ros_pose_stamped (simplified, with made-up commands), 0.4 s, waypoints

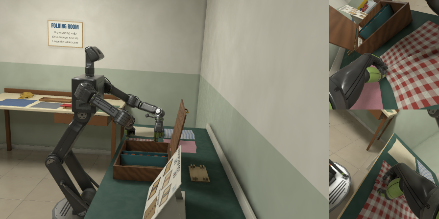R 304 59 23, 1 0 -100, -1 100 0, 18, tips 15 23 125, 15 70 126, 6 43 74, -10 40 66, -21 39 60. L 524 58 36, -1 -1 -100, 0 100 -1, 0, tips 17 -52 122, 24 -64 125, 6 -59 125, -10 -43 56, -22 -42 50. Base. Camera 551 -2043 777, 1 97 -23, 100 0 6
right_pose: {position: {x: 0.3041, y: 0.0588, z: 0.0231}, orientation: {x: -0.003, y: 1.000, z: 0.000, w: 0.004}}
right_gripper: {position: 0.0183}
right_thumb: {thumb_x: 0.0150, thumb_y: 0.0235, thumb_z: 0.1246}
right_index: {index_x: 0.0149, index_y: 0.0701, index_z: 0.1255}
right_middle: {middle_x: 0.0061, middle_y: 0.0434, middle_z: 0.0739}
right_ring: {ring_x: -0.0097, ring_y: 0.0402, ring_z: 0.0662}
right_little: {little_x: -0.0214, little_y: 0.0391, little_z: 0.0599}
left_pose: {position: {x: 0.5242, y: 0.0580, z: 0.0355}, orientation: {x: -0.001, y: -1.000, z: 0.003, w: 0.004}}
left_gripper: {position: 0.0000}
left_thumb: {thumb_x: 0.0169, thumb_y: -0.0517, thumb_z: 0.1223}
left_index: {index_x: 0.0239, index_y: -0.0645, index_z: 0.1251}
left_middle: {middle_x: 0.0058, middle_y: -0.0591, middle_z: 0.1249}
left_ring: {ring_x: -0.0100, ring_y: -0.0427, ring_z: 0.0560}
left_little: {little_x: -0.0218, little_y: -0.0420, little_z: 0.0504}
base: {forward: 0.0000, left: 0.0000, turn_left: 0.000}

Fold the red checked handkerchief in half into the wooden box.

right_pose: {position: {x: 0.3043, y: 0.0592, z: 0.0174}, orientation: {x: -0.003, y: 1.000, z: 0.000, w: 0.005}}
right_gripper: {position: 0.0187}
right_thumb: {thumb_x: 0.0143, thumb_y: 0.0229, thumb_z: 0.1239}
right_index: {index_x: 0.0147, index_y: 0.0699, index_z: 0.1248}
right_middle: {middle_x: 0.0060, middle_y: 0.0435, middle_z: 0.0734}
right_little: {little_x: -0.0212, little_y: 0.0391, little_z: 0.0600}
left_pose: {position: {x: 0.5243, y: 0.0580, z: 0.0355}, orientation: {x: -0.001, y: -1.000, z: 0.002, w: 0.004}}
left_thumb: {thumb_x: 0.0169, thumb_y: -0.0586, thumb_z: 0.1192}
left_index: {index_x: 0.0229, index_y: -0.0593, index_z: 0.1238}
left_middle: {middle_x: 0.0057, middle_y: -0.0527, middle_z: 0.1218}
left_ring: {ring_x: -0.0105, ring_y: -0.0423, ring_z: 0.0555}
left_little: {little_x: -0.0214, little_y: -0.0420, little_z: 0.0503}
